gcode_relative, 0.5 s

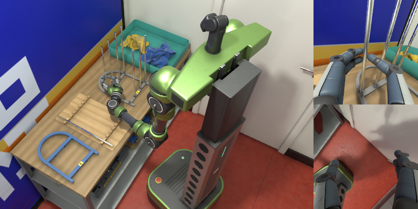R 205 -593 785, 8 -24 -97, -46 -87 18, 126, tips 0 -75 146, 12 74 147, -12 74 147. L 662 122 972, 98 -20 1, -20 -98 0, 9, tips 0 12 143, 12 -14 147, -12 -14 147. Base. Camera -480 871 2496, 41 -44 -80, -70 -71 3

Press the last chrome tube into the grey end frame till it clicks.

T2 G91 G1 X-50.1 Y46.4 Z-19.6 A2.7 B13.1 C2.2 S14.9
T2 M100 (thumb) 0.0 2.2 1.2
T2 M100 (index) 0.0 -2.4 -0.2
T2 M100 (middle) 0.0 -2.3 -0.2
